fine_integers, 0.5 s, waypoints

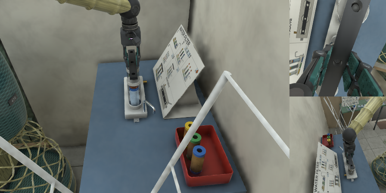R 719 156 214, 0 1 -100, -98 -19 0, 32. Camera 870 -713 721, -9 77 -63, 100 9 -3
71852,15643,21355,-24164,20014,145,3158

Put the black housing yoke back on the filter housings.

71818,15627,20220,-24148,19997,133,1999
